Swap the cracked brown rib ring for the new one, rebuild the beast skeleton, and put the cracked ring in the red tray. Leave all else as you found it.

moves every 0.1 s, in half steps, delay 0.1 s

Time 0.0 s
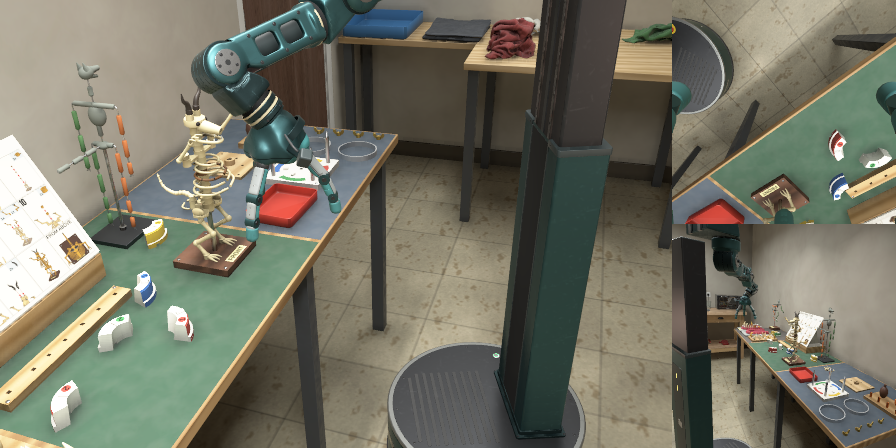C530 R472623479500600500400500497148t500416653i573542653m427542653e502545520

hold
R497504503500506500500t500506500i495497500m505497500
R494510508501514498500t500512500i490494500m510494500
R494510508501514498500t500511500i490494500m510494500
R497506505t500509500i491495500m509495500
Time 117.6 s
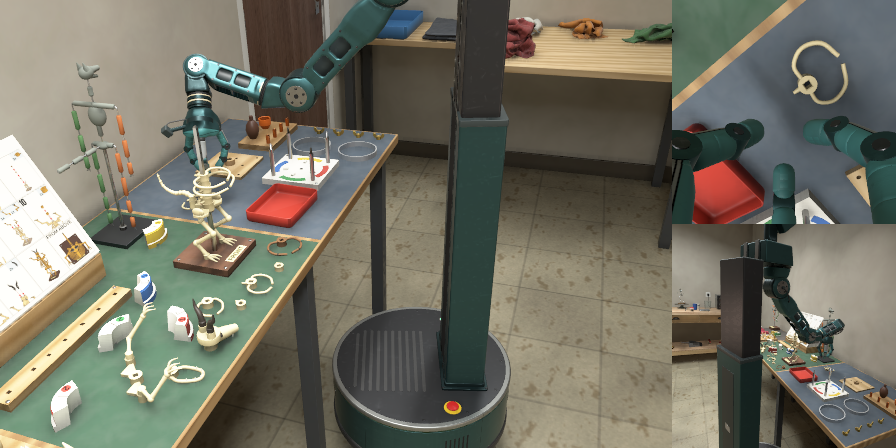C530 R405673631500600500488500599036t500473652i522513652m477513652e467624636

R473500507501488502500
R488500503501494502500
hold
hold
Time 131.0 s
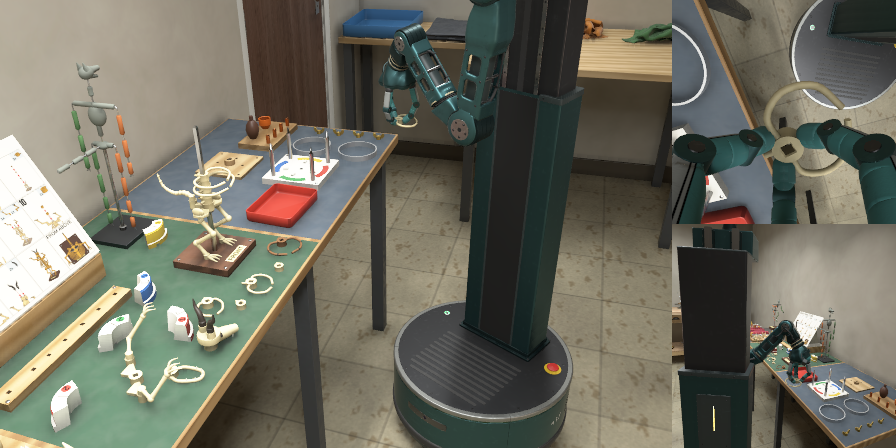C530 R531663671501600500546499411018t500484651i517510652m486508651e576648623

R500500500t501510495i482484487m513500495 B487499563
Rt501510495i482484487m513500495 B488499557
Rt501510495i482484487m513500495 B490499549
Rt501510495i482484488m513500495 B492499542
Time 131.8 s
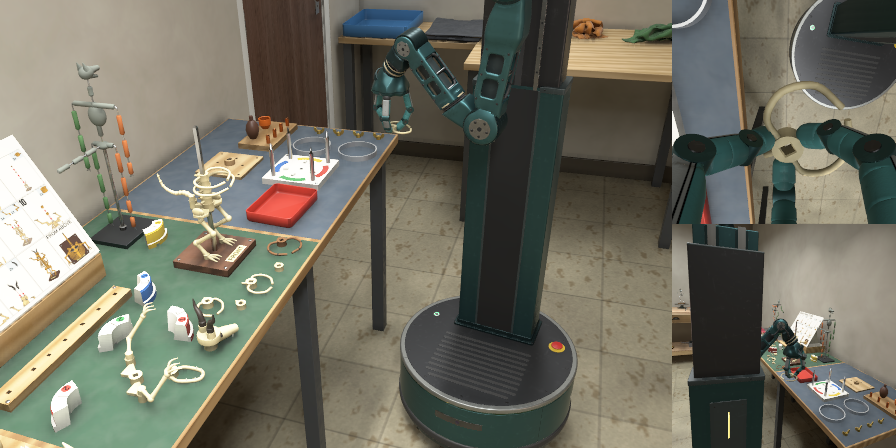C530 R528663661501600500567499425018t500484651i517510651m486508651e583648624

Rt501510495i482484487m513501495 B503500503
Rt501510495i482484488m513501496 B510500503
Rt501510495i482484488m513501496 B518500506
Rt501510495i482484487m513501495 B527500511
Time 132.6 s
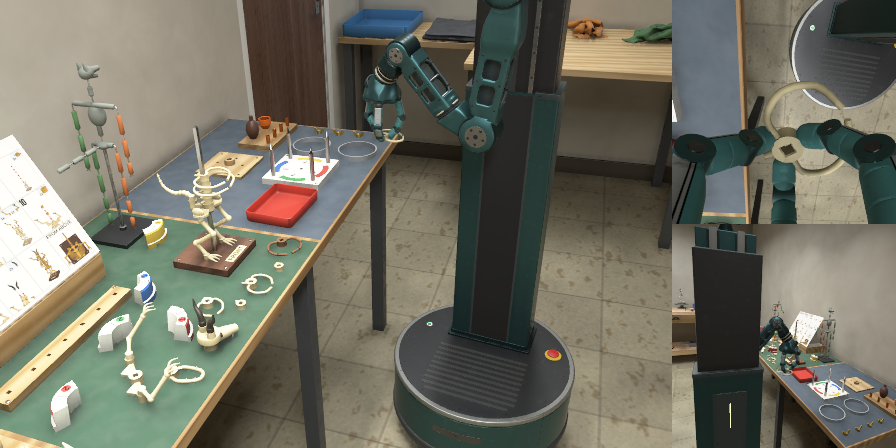C530 R519663642501600500570499428018t500484651i517510651m486508651e575648605

Rt501510495i482484487m513501495 B559501521
Rt501510495i482484487m513501495 B564501521
Rt501510495i482484487m513501495 B568501524
Rt501510495i482484487m513502495 B571502525
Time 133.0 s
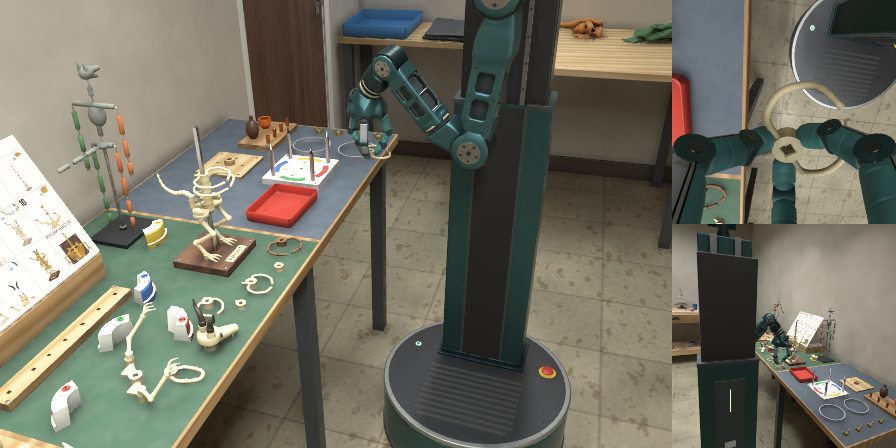C530 R508663614501600500574499433018t500484651i517510651m486508651e566648579

Rt501510495i482484487m513502495 B573502526
Rt501510495i482484487m513502495 B574502525
Rt501510495i482484487m513502495 B574502525
Rt501510495i482484488m513502496 B572502525
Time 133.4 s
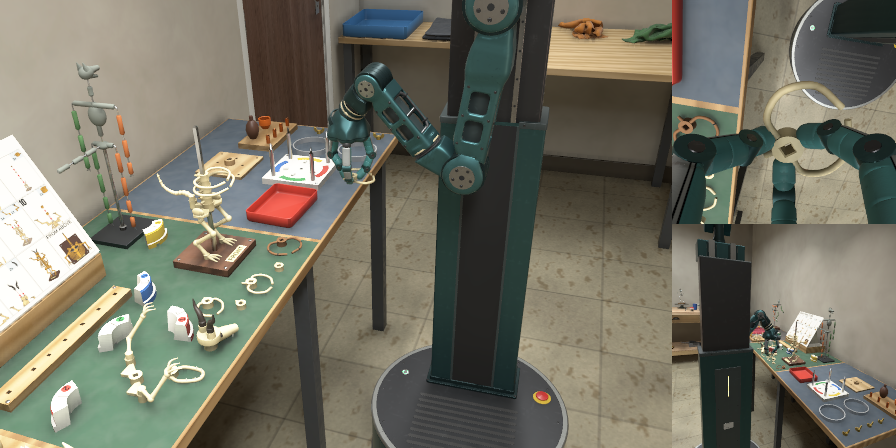C530 R497663579501600500579499439018t500484651i517510651m486508651e557648549

Rt501510495i482484488m513502496 B572502524
Rt501510495i482484487m513502496 B569502523
Rt501510495i482484487m513502495 B566502522
Rt501510495i482484487m513502495 B561501519
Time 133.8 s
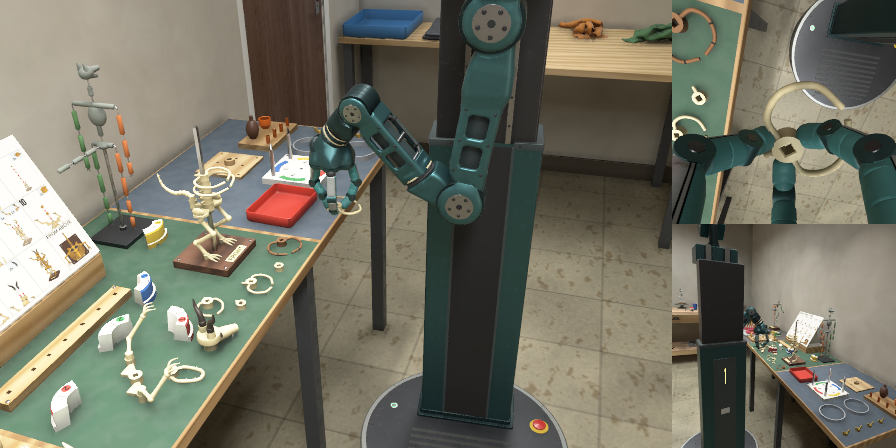C530 R489663544501600500583499445018t500484651i517510651m485508651e551648520

Rt501510495i482484487m513502495 B556501517
Rt501510495i482484487m513502496 B550501517
Rt501510495i482484487m513502496 B544501516
Rt501510495i482484487m513502496 B537501512
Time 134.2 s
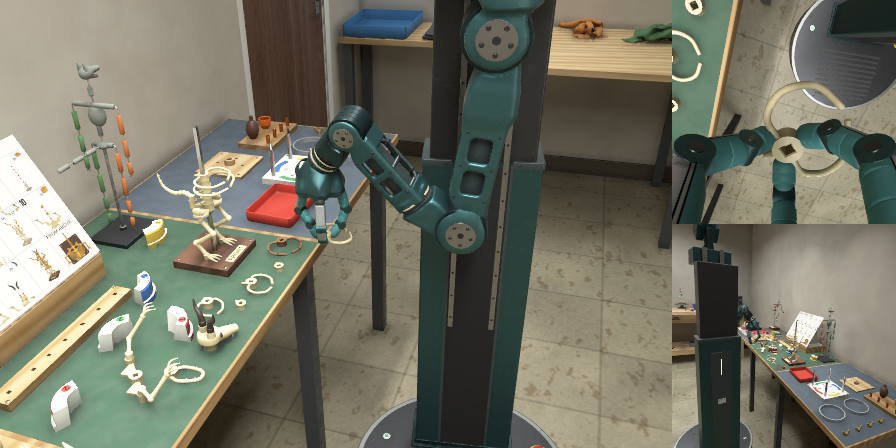C530 R485663518501600500586499449018t500484651i517510651m485508651e548648498

Rt501510495i482484487m513502495 B529501509
Rt501510495i482484487m513502495 B521500506
Rt501510495i482484487m513502495 B513500503
Rt501510495i482483487m513502496 B506500501
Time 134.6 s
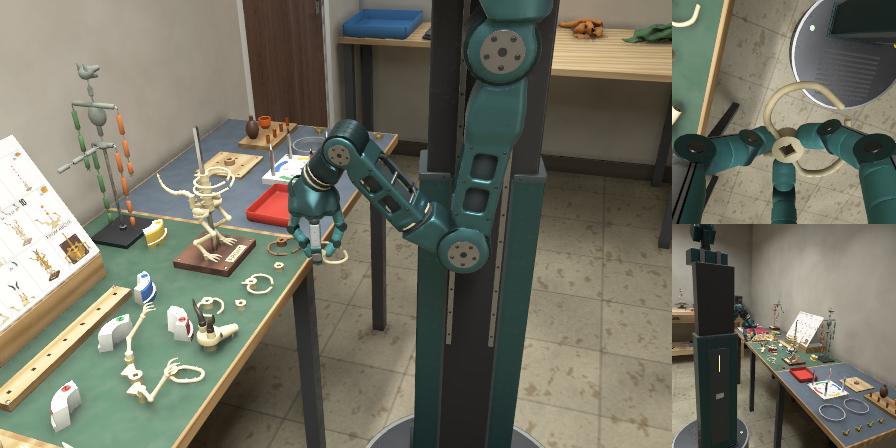C530 R483663504501600500587500451018t500484651i517510651m486508651e547648488

Rt501510495i482483487m513502496 B503500495
Rt501510495i482483487m513502496 B503500484
Rt501510495i482483487m513502496 B506500470
Rt501510495i482483487m513502496 B508500458
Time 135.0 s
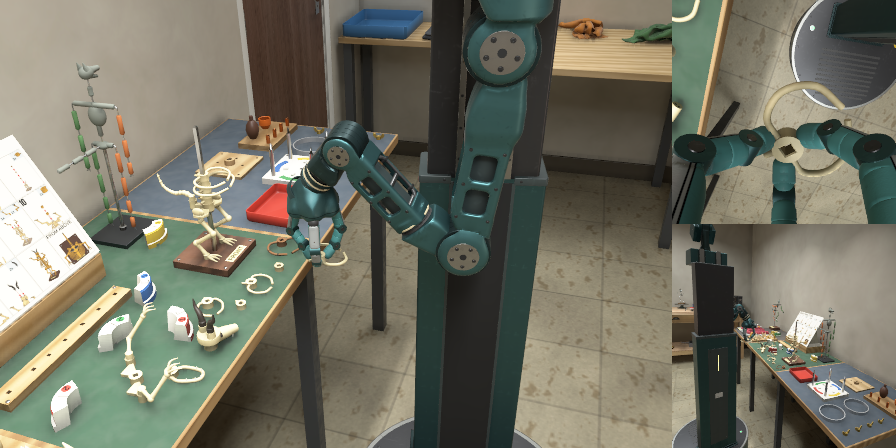C530 R483663505501600500586499449018t500484651i517510651m485508651e546648487

Rt501510495i482483487m513502495 B511500447
R498500501t501510495i482483487m513502495 B512500438
Rt501510495i482483487m513502495 B514499430
Rt501510495i482483487m513502496 B515499424
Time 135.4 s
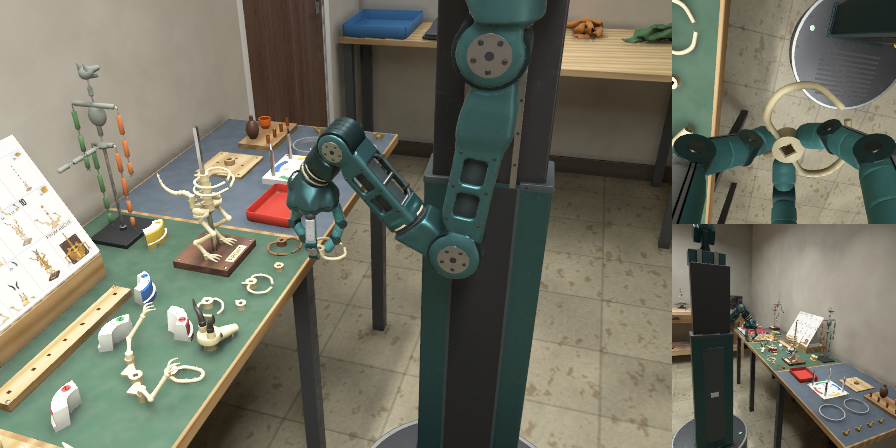C530 R483663513501600500577499436018t500484651i517510651m486508651e542648484

Rt501510495i482483487m513502496 B516499421
Rt501510495i482483487m513502496 B517499419
Rt501510495i482483487m513502496 B517499419
Rt501510495i482483487m513502496 B516499421
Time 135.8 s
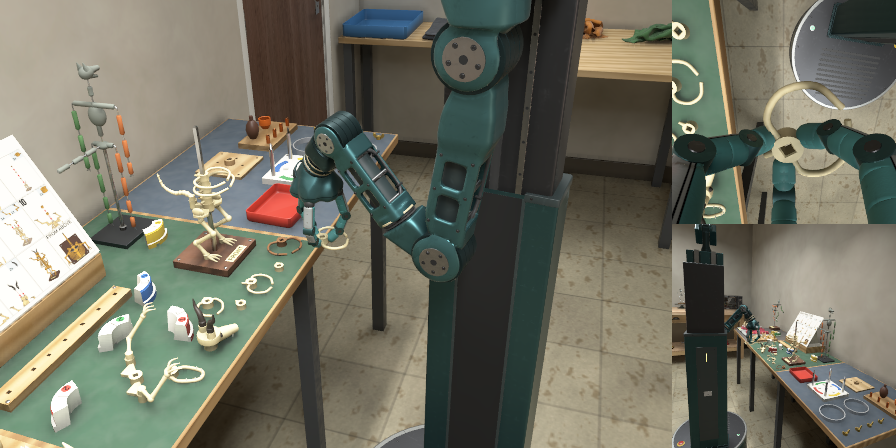C530 R485663525501600500558499419018t500484651i517510651m485508651e535648482

Rt501510495i482483487m513502496 B514499426
Rt501510495i482483487m513502495 B513499432
Rt501510495i482483487m513502495 B512499441
Rt501510495i482483487m513502495 B511500451
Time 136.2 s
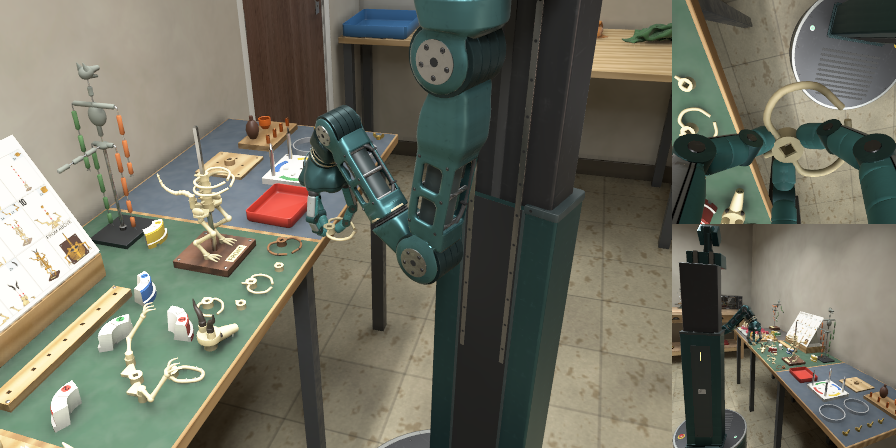C530 R489663534500600499540499409018t500484651i517510651m486508651e530648482

Rt501510495i482483487m513502496 B508500462
Rt501510495i482483487m513502496 B505500474
Rt501510495i482483487m513502496 B503500486
R502500499t501510495i482483487m513502496
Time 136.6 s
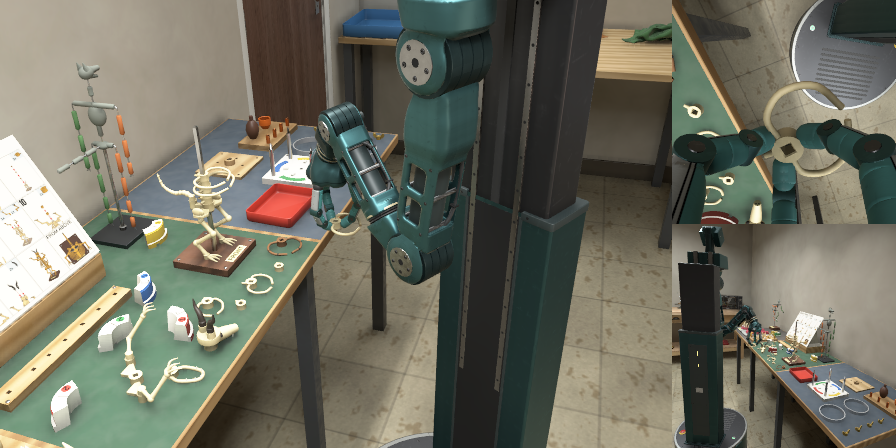C530 R491663537501600500533499406018t500484651i517510651m485508651e527648482

Rt501510495i482483487m513502496
Rt501510495i482483487m513502495
Rt501510495i482483487m513502495
Rt501510495i482483487m513502495
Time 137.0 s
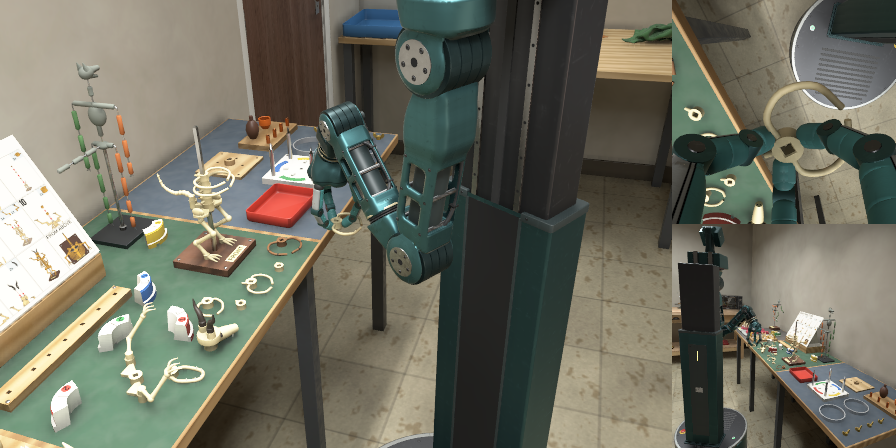C530 R491663536500600500533499405018t500484651i517510651m486508651e527648481

Rt501510495i482483487m513502496
Rt501510495i482483487m513502496
Rt501510495i482483487m513502496
Rt501510495i482483487m513502496
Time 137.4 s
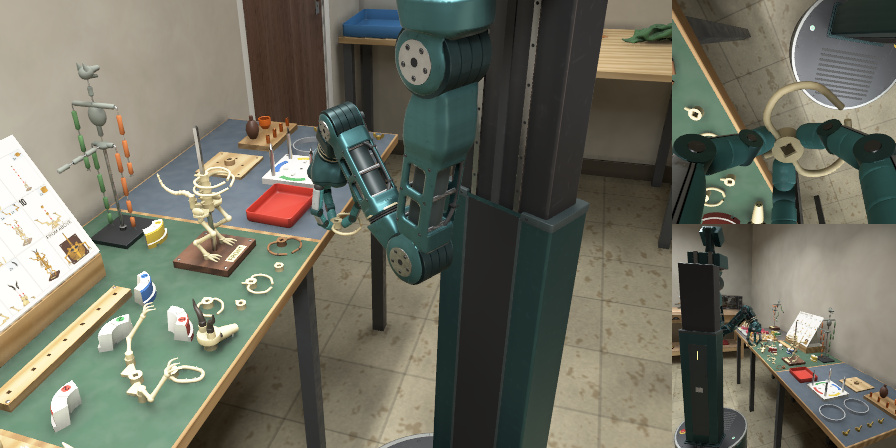C530 R491663536500600500533499406018t500484651i517510651m485508651e528648481

Rt501510495i482483487m513502496
R498498501t501510495i482483487m513502496
R491492505t501510495i482483487m513502495
R478482510500502500500t501510495i482483487m513502495
R460468521t501510495i482483487m513502495
R444454530500504500500t501510495i482483487m513502496
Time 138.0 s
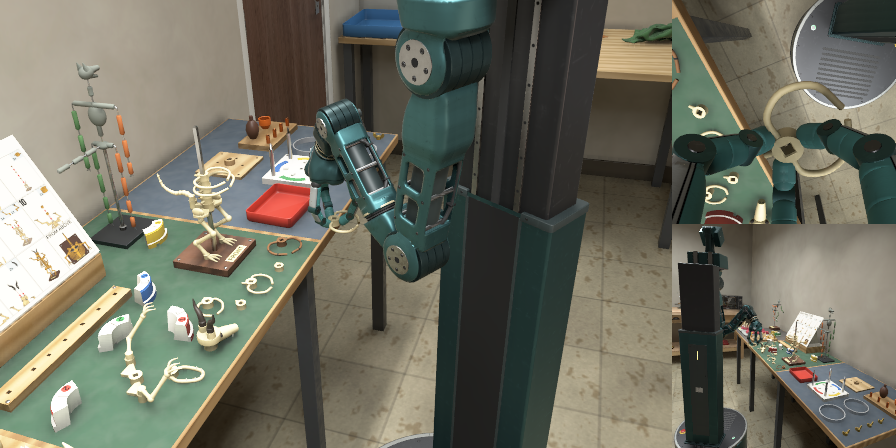C530 R488660538500600500532499405018t500484651i517510651m486508651e523647486

R431444535500504500500t501510495i482483487m513502496
R424440539500504500500t501510495i482483487m513502496
R422436540502504501500t501510495i482483487m513502496
R424436539502504501500t501510495i482483487m513502496
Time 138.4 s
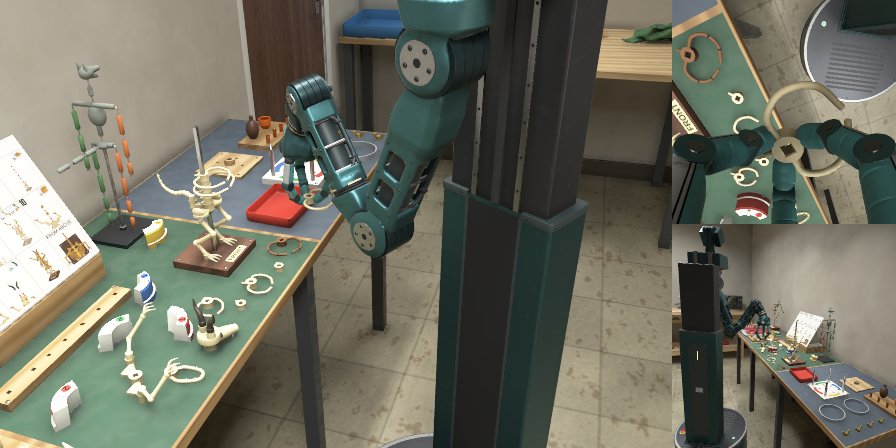C530 R473648546500600500529500404018t500484651i517510651m485508651e506640501

R425436537501504502500t501510495i482483487m513502495
R424436539501506502500t501510495i482483487m513502495
R423434537t501510495i482483487m513502495
R425434537502504499500t501510495i482483487m513502496
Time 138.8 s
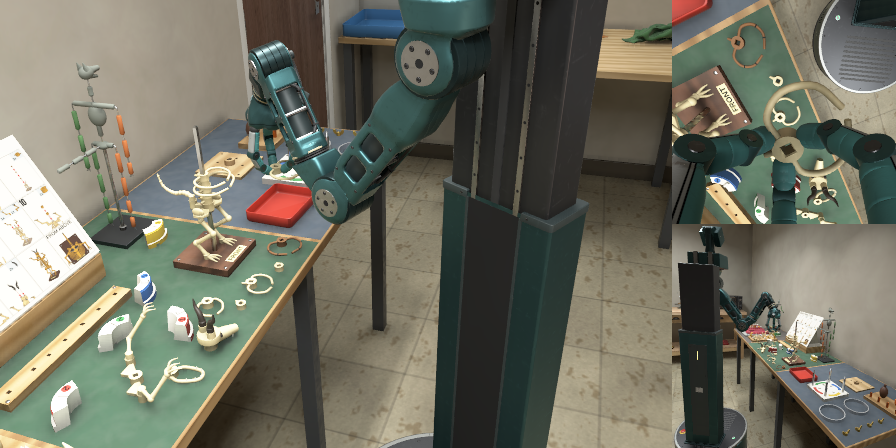C530 R457635554500600500526500403018t500484651i517510651m486508651e490628511

R426432534500506500500t501510495i482483487m513502496
R424434535501506502500t501510495i482483487m513502496
R423436535501506502500t501510495i482483487m513502496
R421444536501506502500t501510495i482483487m513502495
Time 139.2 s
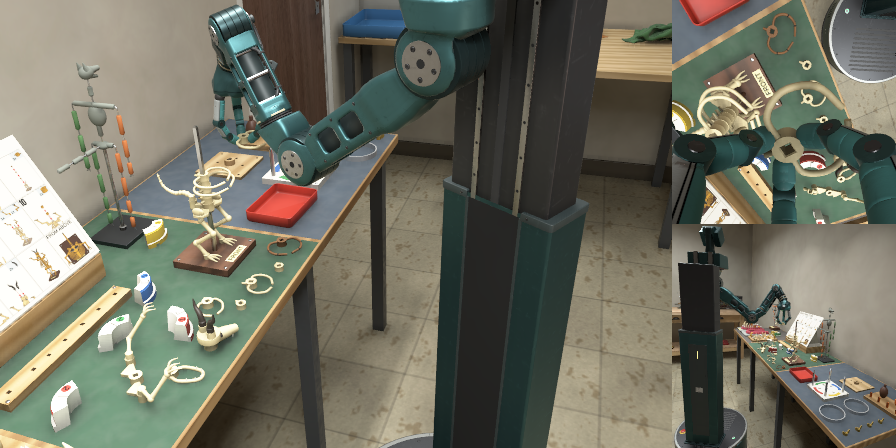C530 R441621561500600500522500403018t500484651i517510651m485508651e477611518

R423458537501506502500t501510495i482483487m513502495
R428474534500506500500t501510495i482483487m513502495
R447490527t501510495i482483487m513502496
R467500517t501510495i482483487m513502496
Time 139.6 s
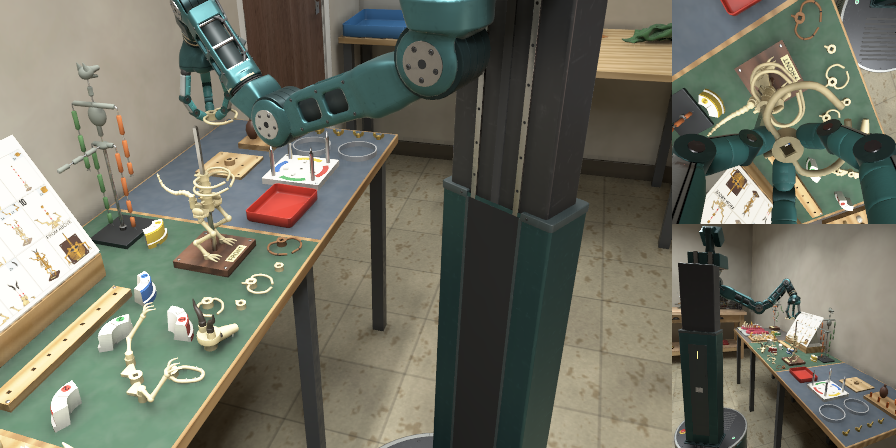C530 R424613569501600499518499402018t500484651i517510651m486508651e469596521

R486504508t501510495i482483487m513502496
Rt501510495i482483487m513502496
Rt501510495i482483487m513502495
Rt501510495i482483487m513502495
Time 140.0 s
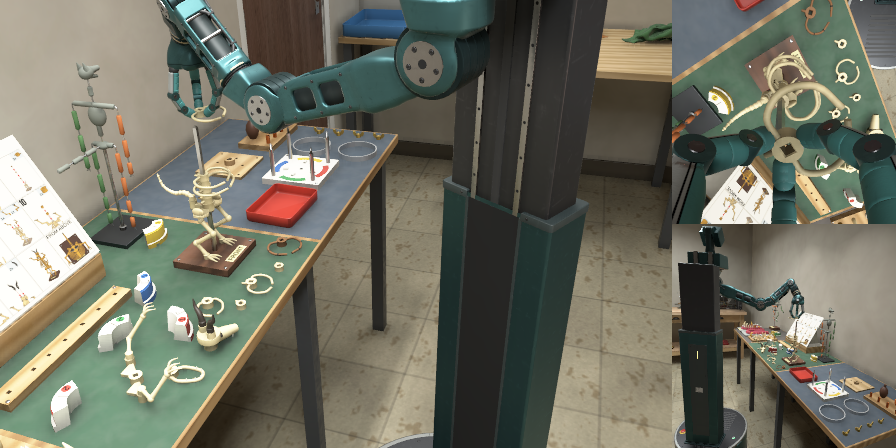C530 R422613570500600500518500402018t500484651i517510651m485508651e469595522

R498502501500502500500t501510495i482483487m513502495
R491504498t501510495i482483487m513502496
R482506494498500501500t501510495i482483487m513502496
R482514494t501510495i482483487m513502496
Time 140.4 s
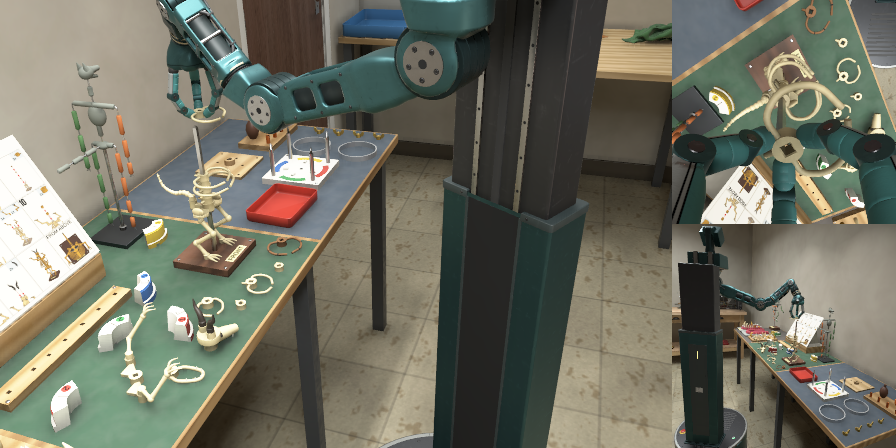C530 R421614570500600500517500401018t500484651i517510651m485508651e468594521

R486522495498500499500t501510495i482483487m513502496
R493520498t501510495i482483487m513502495
R498512501t501510495i482483487m513502495
R500512500t501510495i482483487m513502495
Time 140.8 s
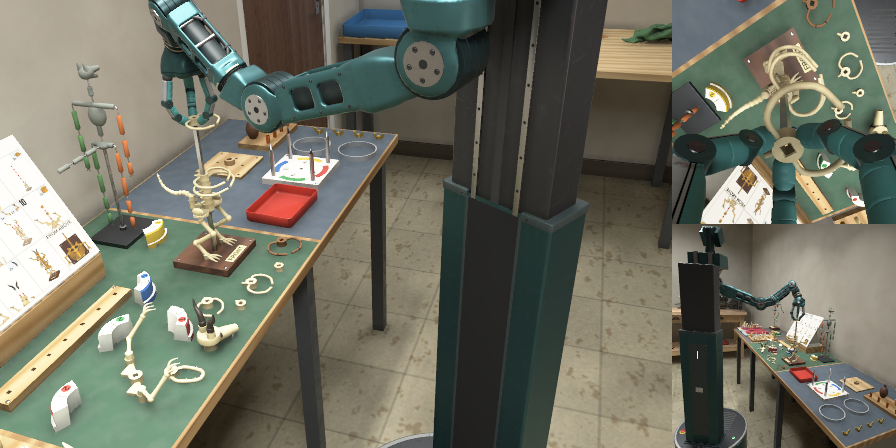C530 R419618569501600498517498402018t500484651i517510651m486508651e468594521

R502518499t501510495i482483487m513502496
R500530500t501510495i482483487m513502496
R500540500t501510495i482483487m513502496
R500550500t501510495i482483487m513502496
